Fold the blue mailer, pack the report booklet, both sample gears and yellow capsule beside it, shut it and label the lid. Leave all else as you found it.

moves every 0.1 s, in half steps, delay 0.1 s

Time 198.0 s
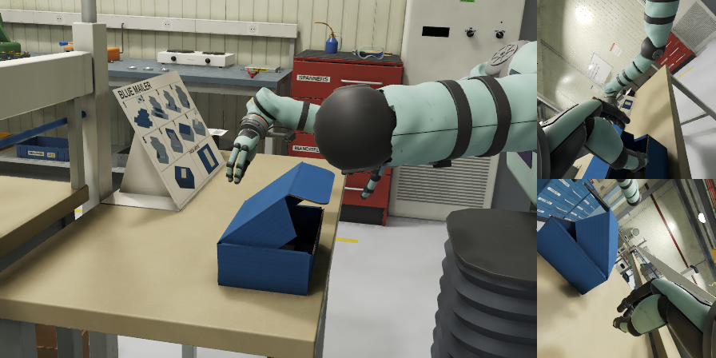C517 R484590548477593472472466410007t513529605i518549606m503549605e570565576 L541575500478591535534541415052t513493605i517428606m503428605e524531401

R500504455498506502500 L494510492509490506500t500491500i500507500m500508500
R496512417496512501500 L487522487516478512500t500488500i500511500m500512500
R496514403496512501500 L485526484519474515500t500488500i500511500m500512500
R496514403496508501500 L486526482519474515500t500489500i500512500m500512500
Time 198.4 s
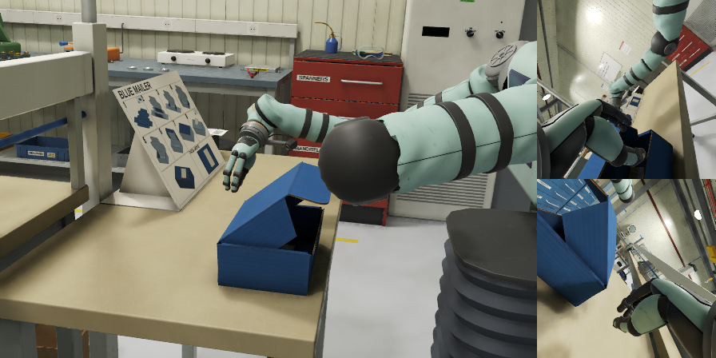C517 R483593533474592471466464413007t513529605i518549606m503549605e571571571 L538580499467585540541551425032t513483605i517438606m503439606e527544398

R492514408494496501500 L485528484519474515500t500490500i500513500m500512500e529576488
R490514416494486499500 L483528486519472515500t500491500i500507500m500506500e530572493
R493514423494482499500 L479528483519468515500t500496500i500507500m500505500e536574496
R497512432495480497500 L473524484515464514500t500498500i500502500m500501500
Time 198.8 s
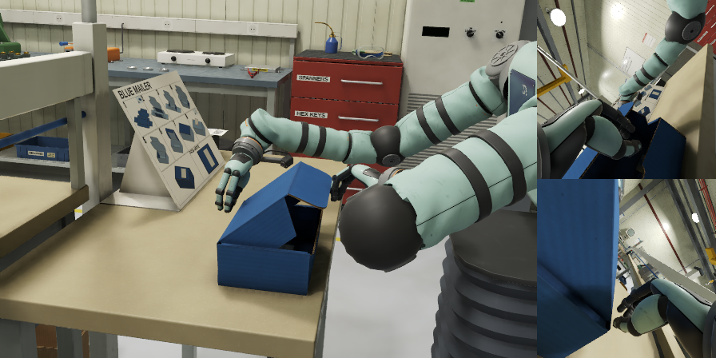C517 R481597514478591466473460412007t513529605i518549606m503549605e566572560 L533586495449575543549566443011t513473605i517448606m504449605e534561396

R504506448497482495500 L463512483509456512500t500494498i500507498m500503499
R510504463499486496500 L455504483502450509500t501486495i500511496m500506498
R510500482 L452504485497450503500t499499500i500501500m500501500e537560535
L453506483495452497500i500497501e532550538
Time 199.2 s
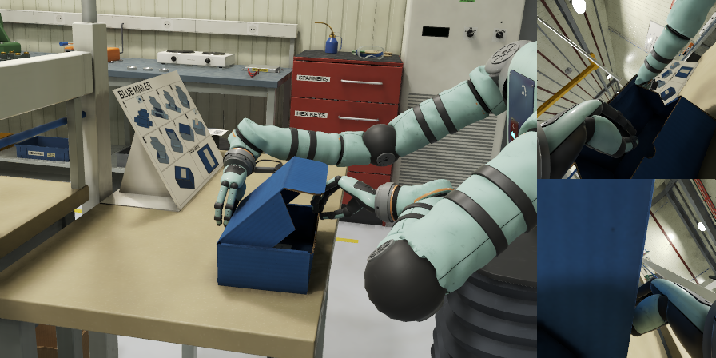C517 R482599505484591462481460410007t512529605i518549606m503549605e563570554 L523588491433570524561571464000t513465603i518456604m504454604e543576401

L451510483492454490500m500497501
L451514483492456488500
L453514481495460487500t500501500i500499500
Ri499500499 L455512482495462485500
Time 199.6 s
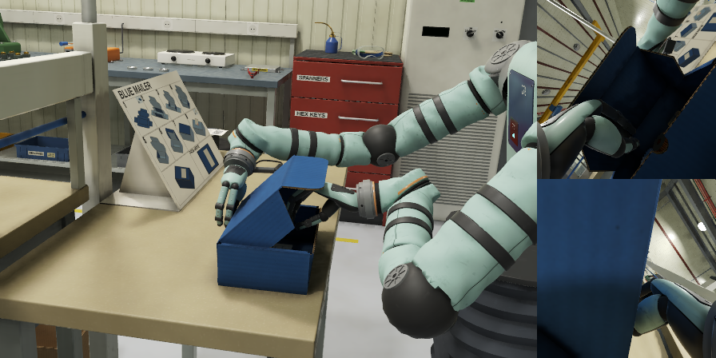C517 R482599505484591462481460411007t513529605i518549606m503549605e563570554 L511592486435576498576564484006t512470604i518452605m504451605e550585409

L456512486502464484500e517520543
Rt500500499 L458512486506466485500e511512540
L458512486508468483500
L458514486507468485500
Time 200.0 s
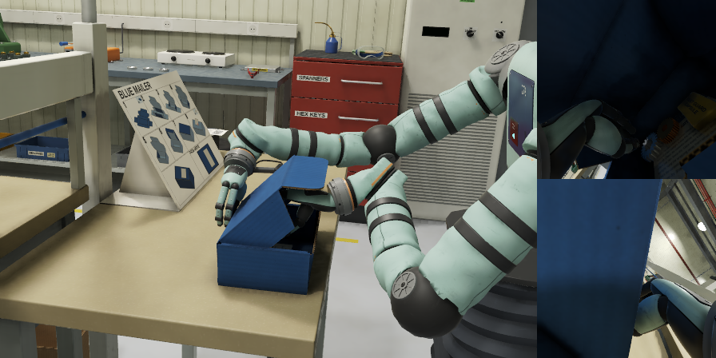C517 R482599505484591462481460410007t513530604i517549605m503549605e563570554 L502596482448584485584553507006t512470604i518451605m504451605e554589418

Ri501500501 L463516490502470490500
L471516493495476495500
Rt501500501 L478516497488480499500
Rt501504499i500497498m500499499 L480518498484480500500
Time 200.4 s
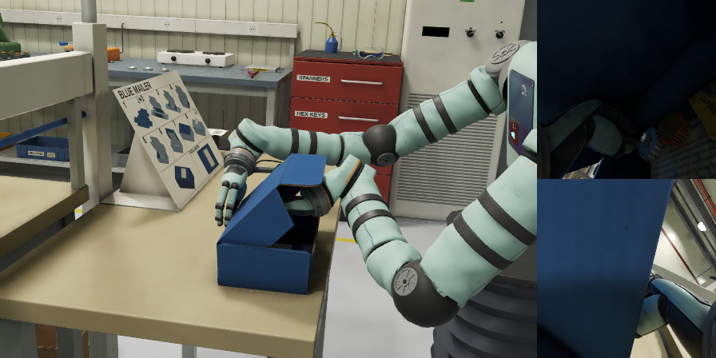C517 R482599505484591462481460411007t512530604i518550606m503549605e563570554 L495600480456585472583550523007t512470604i518451605m504451605e556590427

Rt501509498i499493498m500497499 L481518496484480500500
Rt501505498i499496498m500498499 L482516496485480503500
Rt500502500i500499500m500499500 L490510498491488502500
Rt500498500m500501500
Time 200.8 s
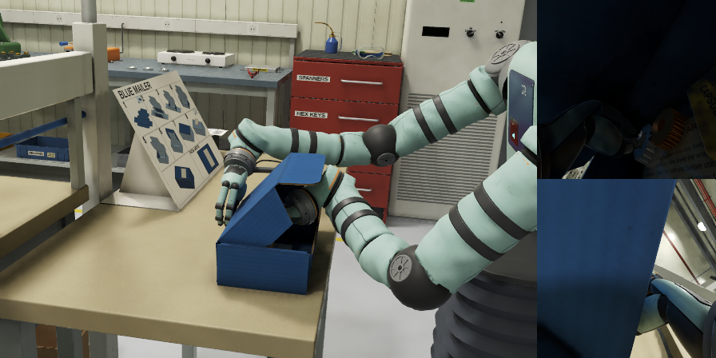C517 R482599505484591462481460411000t513535603i517545604m503547604e563570554 L491604479460581457579554528007t512470604i518451605m504451605e556589435

Rt500498501
hold
L500498498
Ri500501500 L498502500
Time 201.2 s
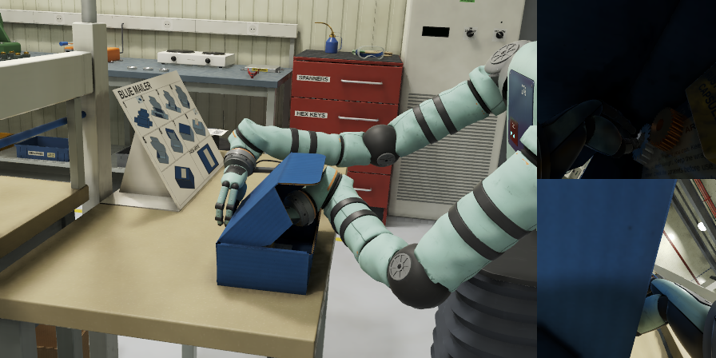C517 R482599505484591462481460411001t513533603i518546604m503548604e563570554 L491604479460581458579554528007t512470604i518451605m504451605e556589434

Rt500499500 L496506499
Rt500498500 L495510497500500498500
Ri500502501m500501501 L497510497e488492497
Ri500501501 L505506503505502495500t501503501
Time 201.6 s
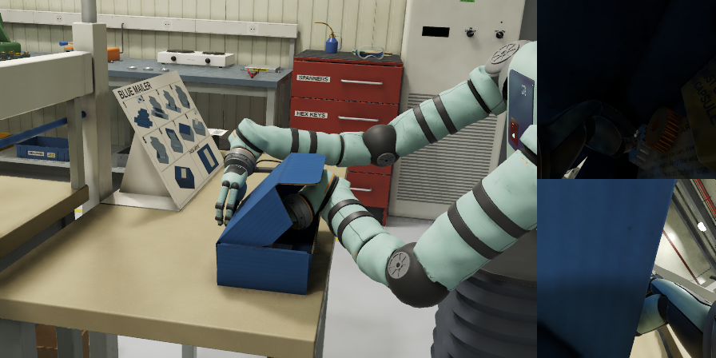C517 R482599505484591462481460411003t513532603i518547604m503548605e563570554 L490606479461581457580553528003t512467603i518451605m504451605e555588434

Rt500501500i500499500m501500500 L515502507512506491500
Ri500499500m500499500 L518500510515506487500t502505502
L518498510513506489500t502507502
L513498507508504494500t502508502
